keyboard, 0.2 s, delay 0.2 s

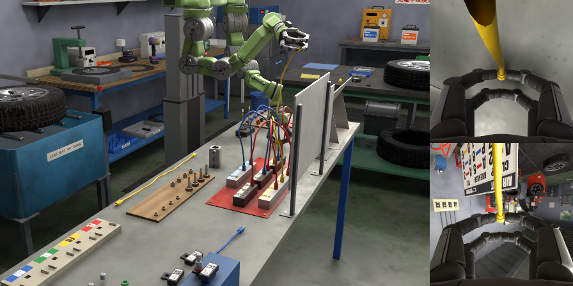R 338 229 1784, 35 26 -90, 93 1 36, 9, tips 18 -13 131, 18 12 131, -18 5 129, -18 -5 129. L 316 711 1985, 16 96 -22, -96 20 20, 9, tips 19 13 130, 18 -12 131, -18 -4 130, -18 6 130. Base. Camera 720, 0 34 94, 100 -1 0

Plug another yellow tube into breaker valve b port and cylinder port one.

R> x9 L> x9
